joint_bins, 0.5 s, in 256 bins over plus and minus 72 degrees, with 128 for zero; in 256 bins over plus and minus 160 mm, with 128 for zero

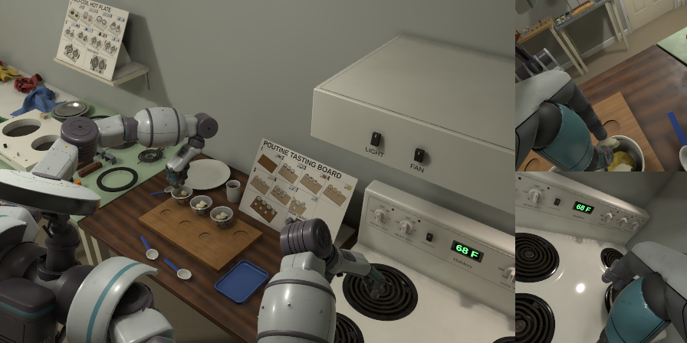R joints 109 122 -55 131 -100 92 -121, 341 -639 327, -1 0 -100, 63 -78 0, 119, tips 21 -14 152, 30 130 154, 6 130 155. L joints 126 16 -112 60 120 -114 -151, 785 123 125, 3 11 -99, 97 -26 0, 1, tips 22 -43 153, 24 -74 155, 9 -55 85. Torso joints 453. Camera -456 -780 1248, 74 34 -58, 41 -91 -1

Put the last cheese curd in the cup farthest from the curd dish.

128 128 128 128 128 128 128 255 128 128 128 128 128 128 128 128 128 132 110 89 108 157 126 106 0 128 128 128 128 128 128 128 128 128 128
